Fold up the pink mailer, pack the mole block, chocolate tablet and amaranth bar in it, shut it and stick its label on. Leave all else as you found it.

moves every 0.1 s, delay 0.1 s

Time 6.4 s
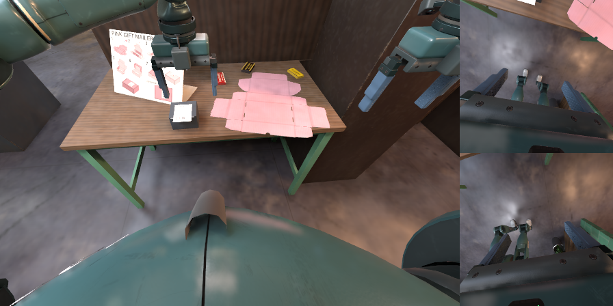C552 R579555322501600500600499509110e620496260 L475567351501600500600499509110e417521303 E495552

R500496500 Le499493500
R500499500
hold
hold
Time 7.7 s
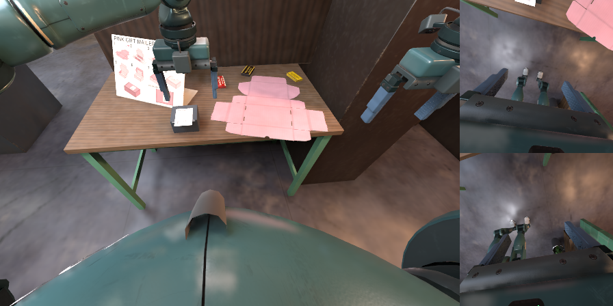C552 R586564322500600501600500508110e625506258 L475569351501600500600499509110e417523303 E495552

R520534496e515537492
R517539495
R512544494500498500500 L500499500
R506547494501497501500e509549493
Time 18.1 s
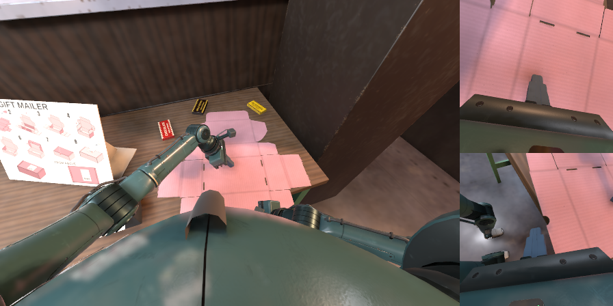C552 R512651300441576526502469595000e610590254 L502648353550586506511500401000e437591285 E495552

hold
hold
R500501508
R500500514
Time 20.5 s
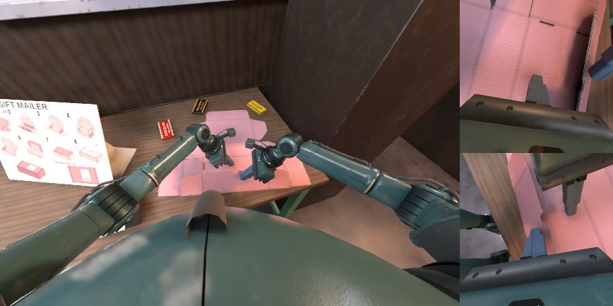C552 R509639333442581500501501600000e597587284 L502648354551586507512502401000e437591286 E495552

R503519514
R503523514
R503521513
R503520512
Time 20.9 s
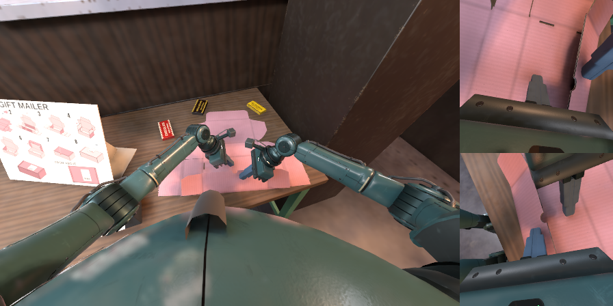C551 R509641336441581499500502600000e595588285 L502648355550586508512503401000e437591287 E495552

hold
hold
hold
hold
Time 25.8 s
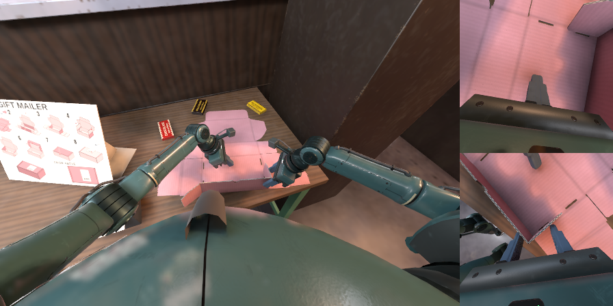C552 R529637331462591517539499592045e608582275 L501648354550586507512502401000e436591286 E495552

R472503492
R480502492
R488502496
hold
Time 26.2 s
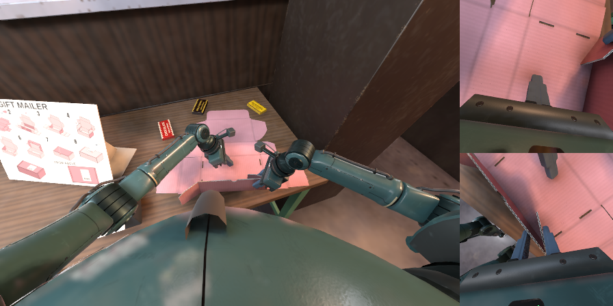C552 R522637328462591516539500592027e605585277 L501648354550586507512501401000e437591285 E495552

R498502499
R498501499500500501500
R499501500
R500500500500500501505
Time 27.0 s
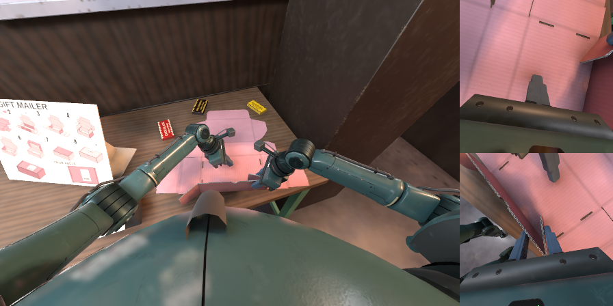C552 R521633327461591516538500592032e605584277 L501648354550586507512501401000e436591285 E495552

R511471508 L501498499498497501500
R522478514500502500500 L499488504498494502500
R531486518501508501500 L496483516499488502500
R536491523502514502500 L491486525499484503500
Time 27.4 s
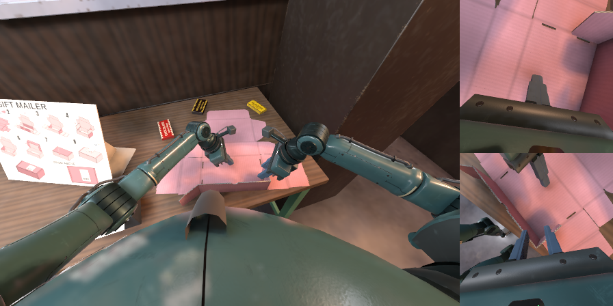C552 R529623332461590519543499590032e610578277 L500644356547588510521500402000e436590286 E495552

R535497527502517502500 L489494529499482503500
R532500531503518502500 L488498531499482504500
R527502534503518502500 L489503530499482504500
R524503535503518502468 L490506527499482504500
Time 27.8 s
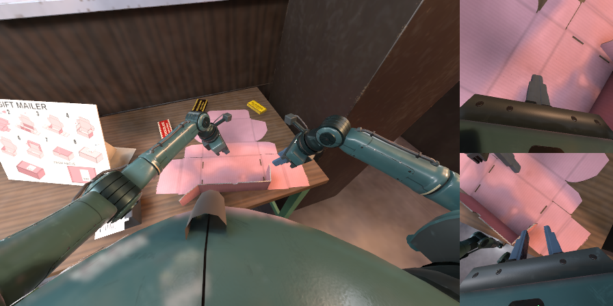C552 R542622345465588532564498576032e614575274 L496643368539590519545499411000e441585291 E495552

R518503530502515501500 L493510516499487502500
R513503523502511501500 L497510506500494501500
R510502519502509501500 L499511500500497501500
R511503520502510501500 L501511499500497501500
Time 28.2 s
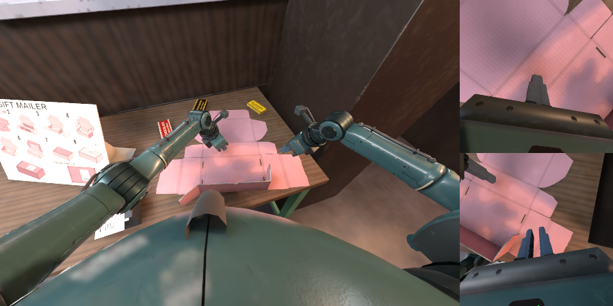C552 R549623356469586540577498563003e613577275 L494647372534591523556499417000e445583293 E495552

R513506527502513501500 L500511500
R514510533502516502500 L499510500
R511516536503518502500 L499511500
R507521536503519502500
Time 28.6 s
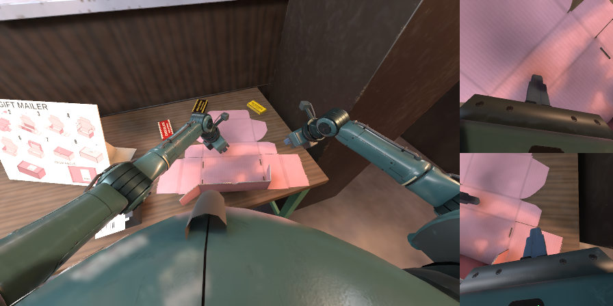C552 R554627369477584549589499545000e607581279 L494649373534591524558500418000e446583293 E495552

R503525535503519502500
R501525532503517501500
R500518520502511500500
hold
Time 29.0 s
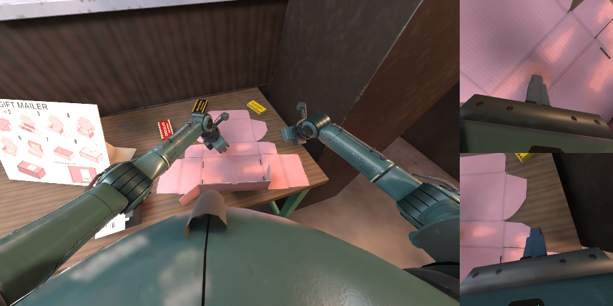C552 R555636381487582556597500523000e597587284 L494649373534591523558500418000e446582293 E495552

R500502502500501500500
hold
R499504501
R498514500500501500500
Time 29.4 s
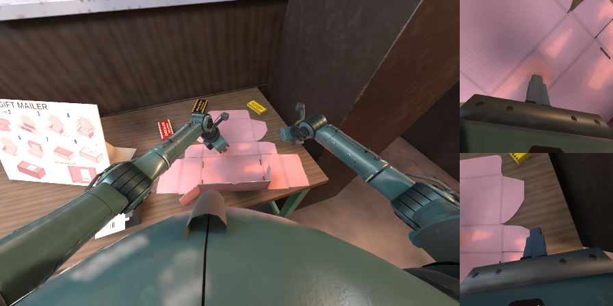C552 R555636381487582556597500522000e597587284 L494648373534591523558500418000e446582293 E495552

R498526499500502500500
R499525499
R499517499499501500500
R499511500
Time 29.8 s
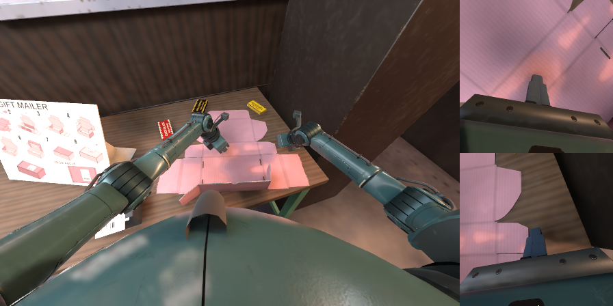C552 R554644381488582556598500520000e594590283 L494648373534591523558500418000e446582293 E495552

R500512501500501500500
R500513501
R500512501
R500510500
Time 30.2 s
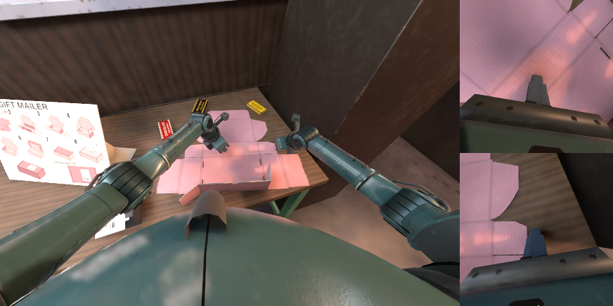C551 R554647381489581557598500520000e593591283 L494649374534591524558500418000e446582294 E495552

hold
R500511500
hold
R499511500
R495510500
R490509500
R485508500
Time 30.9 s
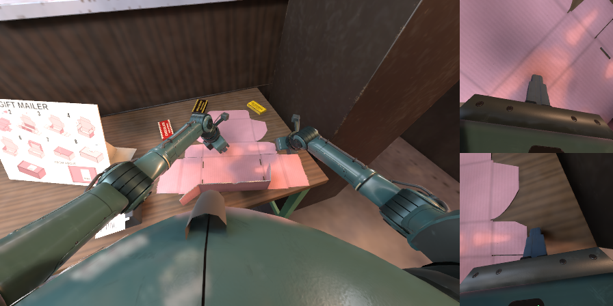C551 R554647381490581558598499519000e592591283 L494649374534591524558500418000e446582294 E495552

R481507499
R484506500
R489505501
R491498501e501497503
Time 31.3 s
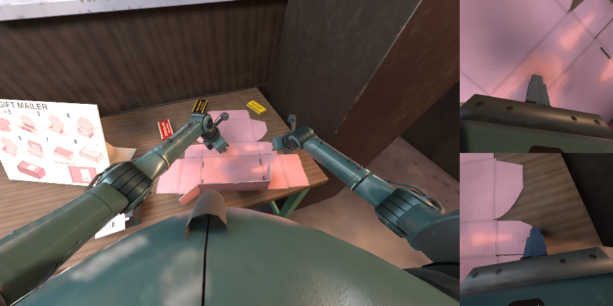C551 R551647381491582557598498519000e590592284 L494648373534591524558500418000e446582294 E495552

R491489501
R489481501
R487479501
R485481501
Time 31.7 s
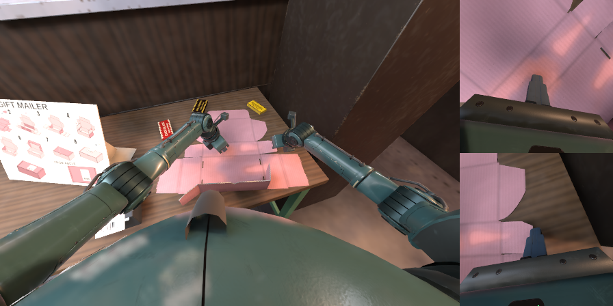C552 R549642380491582557598498519000e592590285 L494648373533591524558500418000e446582293 E495552

R485485501
R497500501
R510516502
R513523501
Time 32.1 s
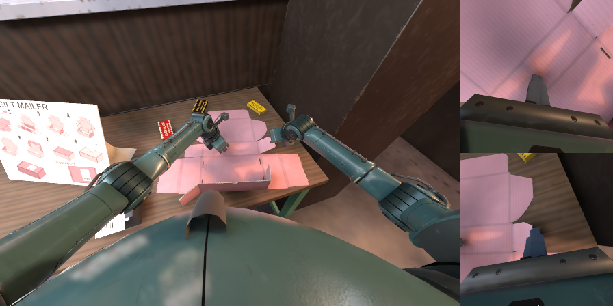C552 R548638380490582557598499519000e593589285 L494648373534591524558500418000e446582293 E495552

R509519501
R505514501
R504511501
R503509501
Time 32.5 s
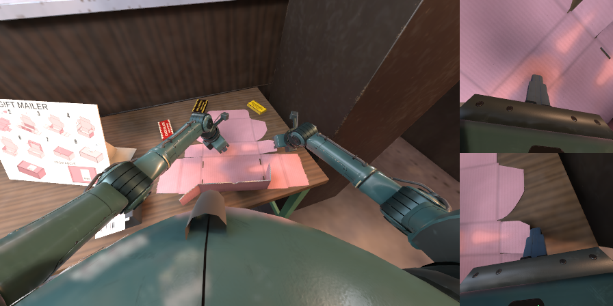C552 R552645380489582557598500520000e593590283 L494648373534591524558500418000e446582293 E495552

R503509501
R501506501
R499502501
R491492501
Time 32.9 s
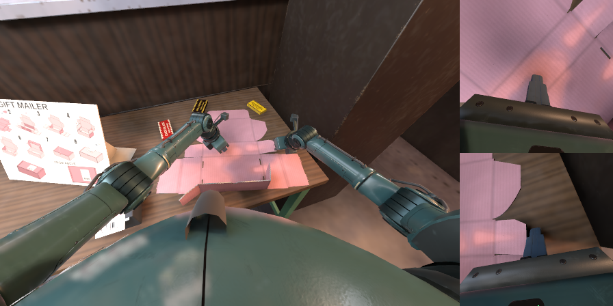C552 R552647380489582557598500520000e592591283 L494648373533591524558500418000e446582293 E495552

R483483501
R478477501
R471477500
R466483499
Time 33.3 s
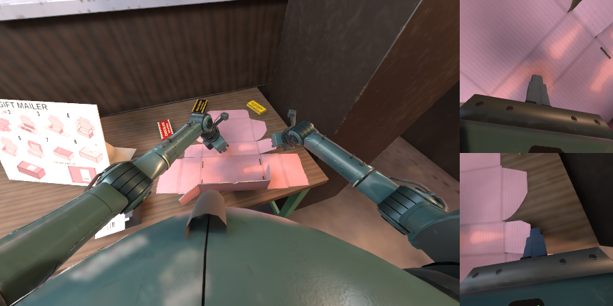C552 R547639380490582557598499518000e591590285 L494649374533591524558501418000e446582294 E495552

R462490498499497501500
R466496495497493500500
R473499493495489499500
R481503493495488499500
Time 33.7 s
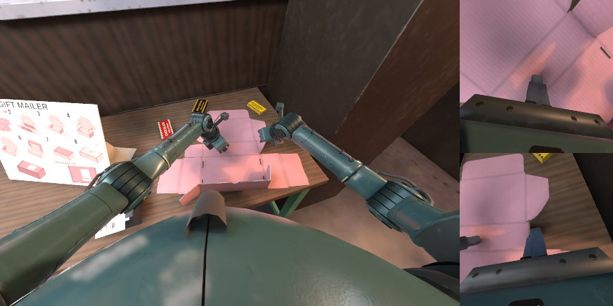C552 R534634378487583555597499525000e586590288 L494648373534591524558500418000e446582293 E495552

R485503497496488499500
R488504498496489499500
R488504499497490499500
R489505499497490500500
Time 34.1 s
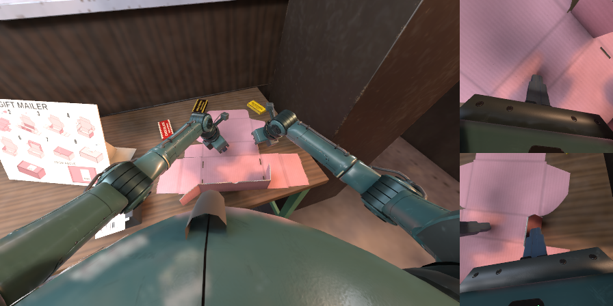C552 R528635376480586547591499540000e584589291 L494648373533591524558500418000e446582293 E495552

R490506500497490500500
R491506501498490499500
R491507501498490499500
R491508501498490499500
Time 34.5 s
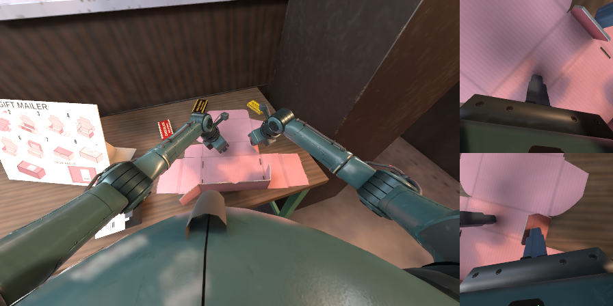C552 R523637376475588541585500553000e582588293 L494648373533591524558500418000e446582293 E495552

R492509501498490499500
R493509500498490499500
R494509500498490499500
R494510500499490499500
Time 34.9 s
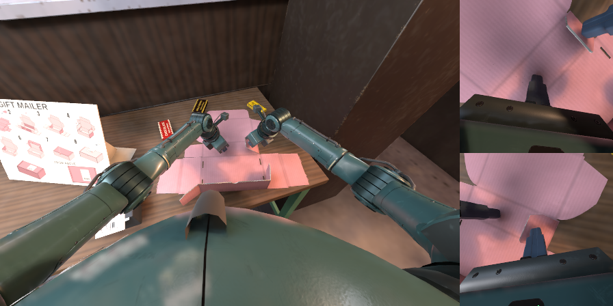C552 R520640376470589534576500565000e579587296 L494648373533591524558500418000e446582293 E495552

R495510501499490499500
R496510501498490498500
R496510501498491498500
R498507501499494499500
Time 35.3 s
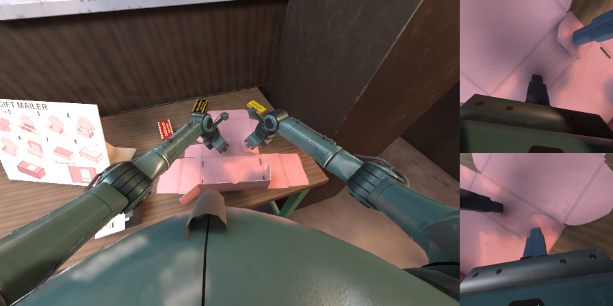C552 R518643376468590528565500576000e576586298 L494648373533591524558500418000e446582293 E495552

hold
hold
R500502501
R500502501
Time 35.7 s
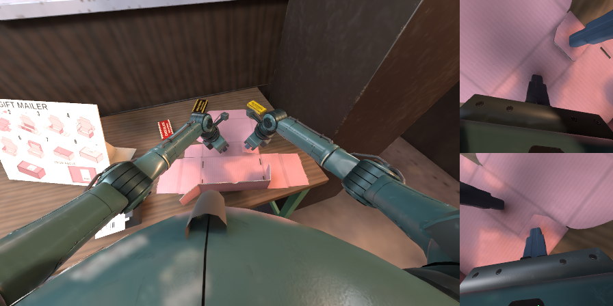C552 R517644376467591527563500578000e575586298 L494648373533591524558500418000e446582293 E495552

hold
hold
R500500501499501500500
R503490502498506499500
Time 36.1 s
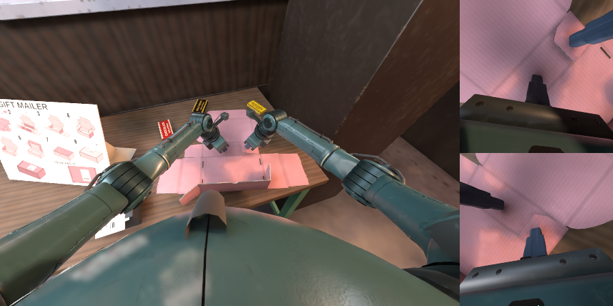C552 R517644375467591526563500578000e575586298 L494648373533591524558500418000e446582293 E495552

R505479502496511498500e505491506 L500508498
R505477502494515497500e502489509 L500498497499502501500
R504480501493517496534 L500487493499504502500
R504481501492517496500 L502481482499508503500
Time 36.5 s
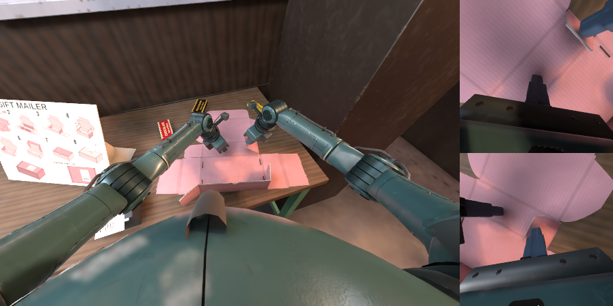C552 R519635375476594525577502563001e576582300 L494646371533592522555500417000e444583292 E495552

R504480501493517497500 L504484468498512504500
R505482501493517496500 L506493459497514505500
R507484501493517496500 L508498456497515505500
R510485503493517496500 L508503455497515505500
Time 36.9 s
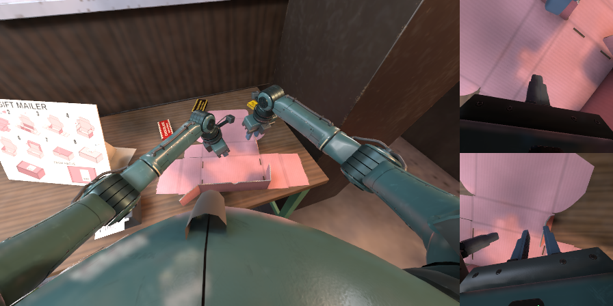C552 R522628376487597520591504542034e573579304 L496642356530594514539501408000e437589287 E495552

R513488504493517496500 L507505458497514505500
R511492504494514497500 L505509472497510504500
R510496503495510498500 L502512489498506502500
R509497503496509498500 L500514497499503501500
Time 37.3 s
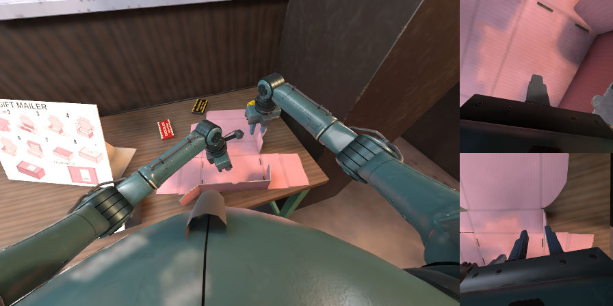C552 R526624377494599513597503522034e570575307 L498645345526596507525500403000e435592284 E495552

R509498503497509498500 L500514499499502501500
R510498504496510498500 L501514499500502501500
R511497504496510498500 L501512500
R507498503497507498500 L500511499
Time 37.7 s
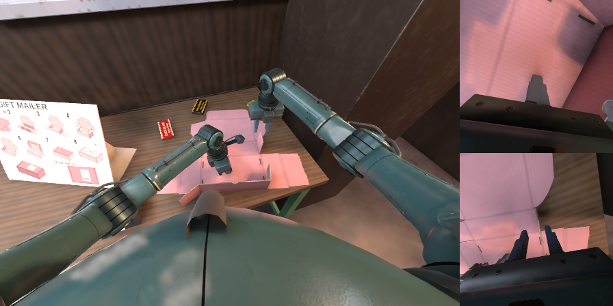C552 R531622379499600508600501508034e568573309 L499649345525597507523501403000e436592284 E495552

hold
hold
hold
R499516505499500500497
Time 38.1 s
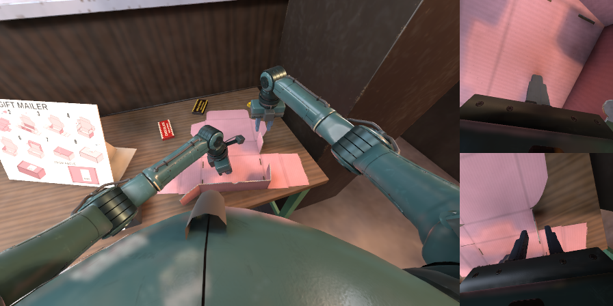C552 R531622379500600507600500506034e567572310 L498649345525597507523501403000e436592284 E495552

R498531507
R498537505499499500500
R500532502
R500520501
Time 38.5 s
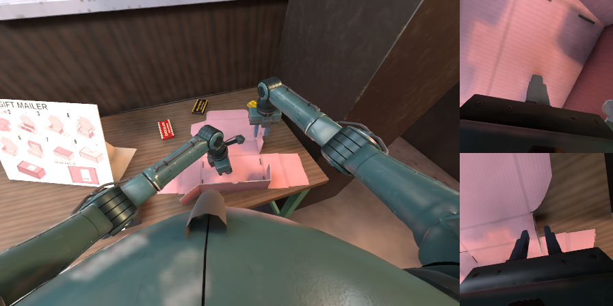C552 R530635381500600505600500506031e561574310 L499649345525597507523501403000e436592284 E495552

hold
hold
R501501501500500500491
hold
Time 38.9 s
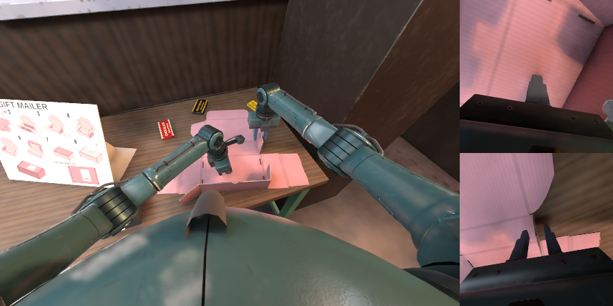C552 R530637381500600506600500506027e560574309 L498649345525597507523501403000e436592284 E495552

R500501501500500500491
R500501501499500500491
R500501501499500500492
R500501501500500500494
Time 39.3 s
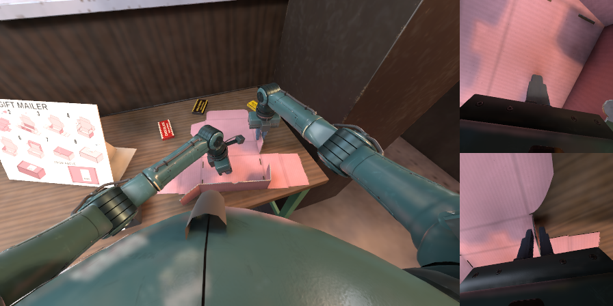C552 R531637381500600505600500506009e560574310 L498649345525597507523501403000e436592284 E495552

hold
R501501501500500500497
hold
hold
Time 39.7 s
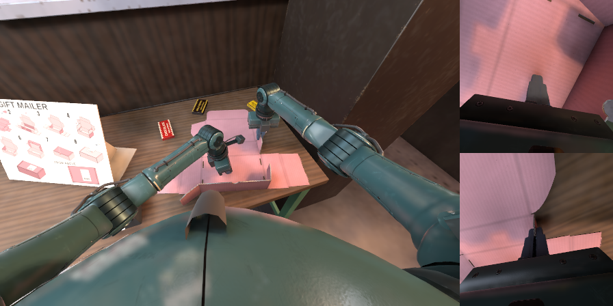C552 R530637381499600506600501506002e560574309 L499649345525597507523501403000e436592284 E495552

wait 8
R502501500
R502496493501500499500
R502491484503500499500
R501489478503499500500
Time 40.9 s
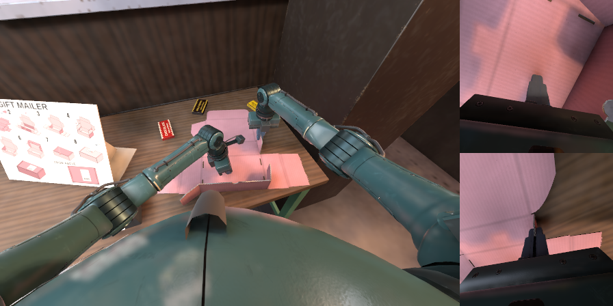C552 R531636379500600509600500505003e566578306 L499649345525597506522500403000e436592284 E495552

R499490474502499501500e528511486
R497494473501498501500e525509486
R496498471501498501500
R496503470500497501500
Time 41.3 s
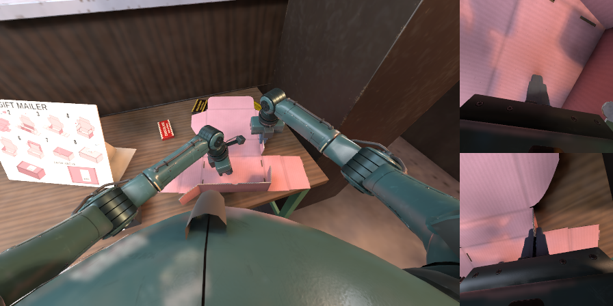C552 R532633370500599517600499504003e577583300 L499649344525597506522500402000e436592284 E495552

R496508470500497501500
R496514470500497501500
R496518471500497501500
R497524475499497501500
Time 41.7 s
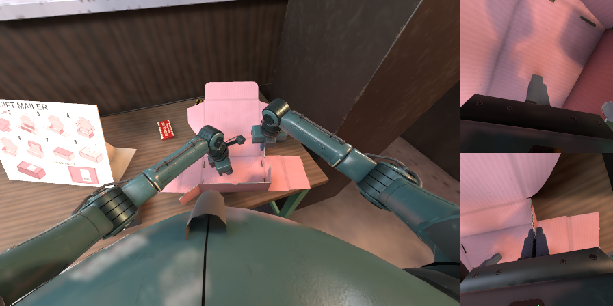C552 R532633361501597524600498504004e585587293 L499649345526596506522500403000e436592284 E495552

R497527480498497502500 L497511502
R497531486497497501500
R496533493
R497533498
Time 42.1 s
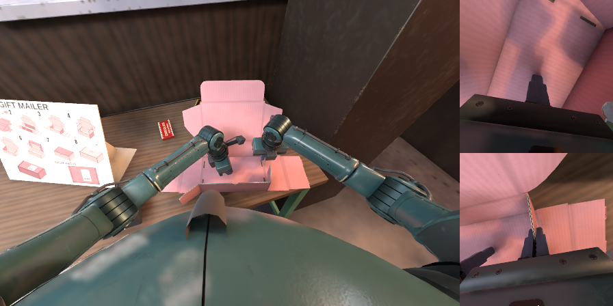C551 R532639355500596527600499504004e587590289 L499649345526596507522501403000e436593285 E495552

R498532501
R498528501
R499526502 L497509499498500500540
R499525501494499499500 L493500498498500500540
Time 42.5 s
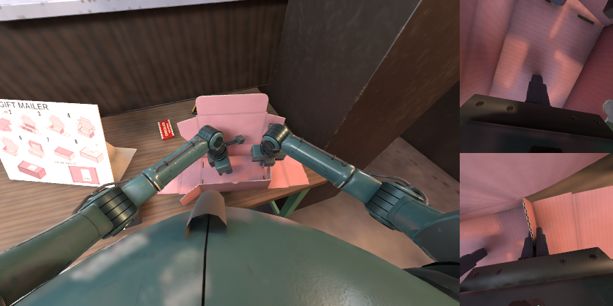C551 R531645355498597526600500505003e586591288 L499649346526596508523502403000e436593285 E495552

R500523501491499499500 L485488497498499500540
R500514500492500499500 L473477496500499498540e467499495
R501513498494500499500 L462473495501499496540
R501513498 L455479495501498494534
